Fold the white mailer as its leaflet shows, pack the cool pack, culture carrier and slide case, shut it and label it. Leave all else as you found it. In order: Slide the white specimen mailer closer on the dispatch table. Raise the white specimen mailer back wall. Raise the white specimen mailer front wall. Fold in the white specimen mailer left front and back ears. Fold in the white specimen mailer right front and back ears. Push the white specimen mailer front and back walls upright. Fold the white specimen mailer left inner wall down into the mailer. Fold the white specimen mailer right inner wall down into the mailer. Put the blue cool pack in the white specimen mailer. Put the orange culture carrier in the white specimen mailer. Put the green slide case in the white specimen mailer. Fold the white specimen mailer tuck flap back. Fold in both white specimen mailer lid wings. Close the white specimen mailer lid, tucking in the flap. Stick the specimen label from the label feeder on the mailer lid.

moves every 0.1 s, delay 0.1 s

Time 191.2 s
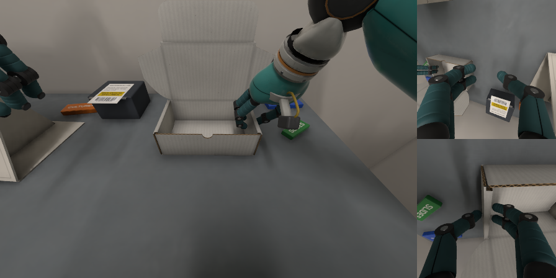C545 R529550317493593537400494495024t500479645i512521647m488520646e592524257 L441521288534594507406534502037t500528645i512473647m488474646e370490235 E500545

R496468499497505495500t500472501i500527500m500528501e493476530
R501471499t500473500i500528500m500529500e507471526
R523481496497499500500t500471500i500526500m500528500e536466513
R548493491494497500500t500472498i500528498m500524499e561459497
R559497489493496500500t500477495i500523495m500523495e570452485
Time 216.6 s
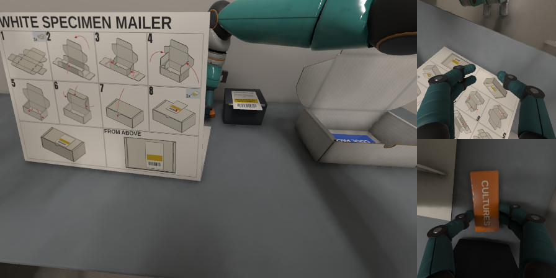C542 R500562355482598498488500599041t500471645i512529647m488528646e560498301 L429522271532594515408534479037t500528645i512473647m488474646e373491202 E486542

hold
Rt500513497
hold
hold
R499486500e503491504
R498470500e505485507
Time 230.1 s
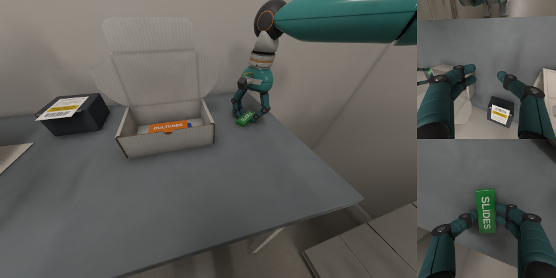C542 R535563348496600496424500565028t500477645i512522646m488522646e589495298 L429523271532594515408534479037t500528645i512473647m488474646e373491202 E486542

hold
hold
R500486500m500491498
R499470498500501500500
R498455493500503500500
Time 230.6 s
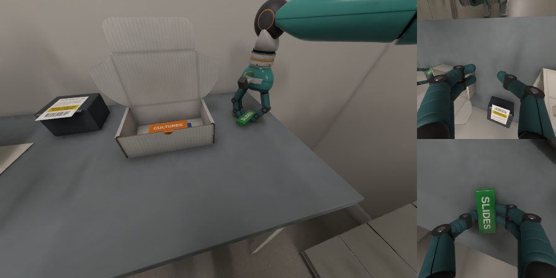C542 R535561348496600496425500566027t500478645i512522646m488522646e590495298 L429523271532594515408534479037t500528645i512473647m488474646e373491202 E486542

R494448487500507500500
R479457477500516500500
R464475468499524500500
R453488468499525500500
R446494475499522500500
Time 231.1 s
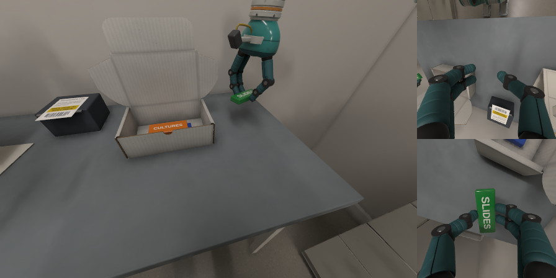C542 R526539338495600497442499581027t500478645i512522646m488522646e591489300 L429523271532594515408534479037t500528645i512473647m488474646e373491202 E486542

R442499481499518500500
R440500486499516500500
R438502489500512500500
R440505492500508500500
R453509496500504500500
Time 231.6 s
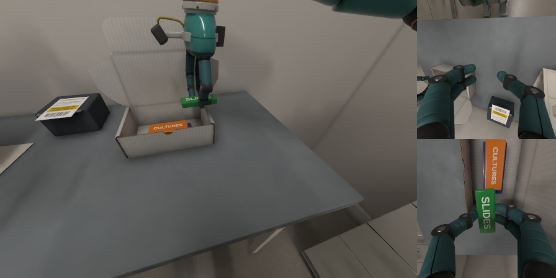C542 R494538328495600498471500596027t500478645i512522646m488522646e565492303 L429523271532594515408534479037t500528645i512473647m488474646e373491202 E486542

R468514500500502501500
R479519502
R486523501e487504496
R493523501
R497522501
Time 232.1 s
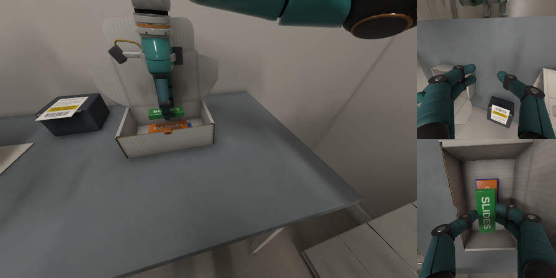C542 R477547327495600498475500597027t500478645i512522646m488522646e549494301 L429523271532594515408534479037t500528645i512473647m488474646e373491202 E486542

R499518501500501500500
R500512501
hold
R501502500
hold
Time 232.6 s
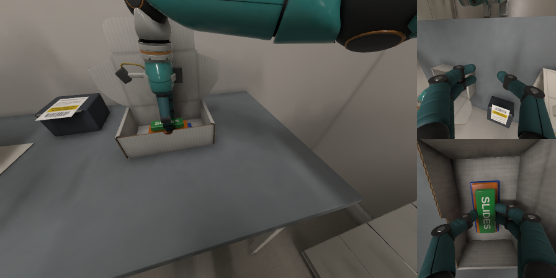C542 R476555328495600498476500597027t500478645i512522646m488522646e547496300 L429523271532594515408534479037t500528645i512473647m488474646e373491202 E486542

hold
R500500500t500509497i500493498m500493498
Rt500503499i500498499m500498499
Rt500499500i500501500m500501500
R500498500t500498500i500502500m500502500 L502500502500502501500
R500487499t500498500i500503500m500503500 L511502510502512504500
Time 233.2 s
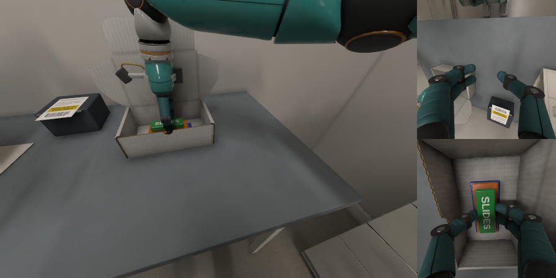C542 R476555328495600499476500597030t500476645i512523646m488523646e547497300 L429523271532594515408534479037t500528645i512473647m488474646e373491202 E486542

R502475499500500501500i500502500 L520505518504523508500
R510461498499500505500 L524506522504528510500
R520453497497500511500t500499500i500501500 L525506522504528510500
R533454499493500522500t500498500m500501500 L526506522505528510500
R543459503490500532500i500501500 L526506522505528510500e516493543
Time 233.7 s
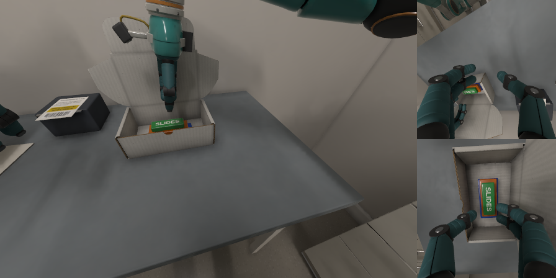C542 R480538327486599497476500597034t500474645i512525646m488525646e557493302 L439525279523597509404521519037t500528645i512473647m488474646e378494222 E486542

R546461508489501537500 L526506522505528510500e517490541
R543462511489501538500 L526506522505528510500
R539463513489500538500 L528509522505528510500
R535464518489500538500 L530511524505528510500
R526470530489501536500 L533513525505528510500
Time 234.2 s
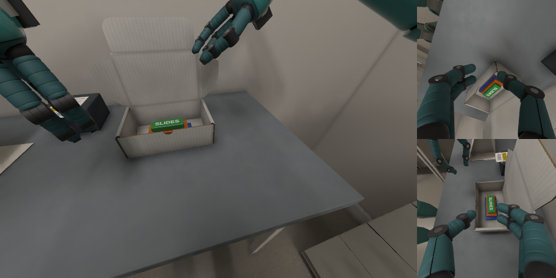C542 R503514331425562480476503597036t500473645i512526646m488526646e591504293 L455530293508599510430499571037t500528645i512473647m488474646e389491245 E486542

R514477541490501532500 L534513525505528510500
R497487546494501521500 L532512524504526509500
R483493546497500510500 L529511522504524509500
R483497532499500504500 L520508515503517506500
R492500513 L508503506502507502500
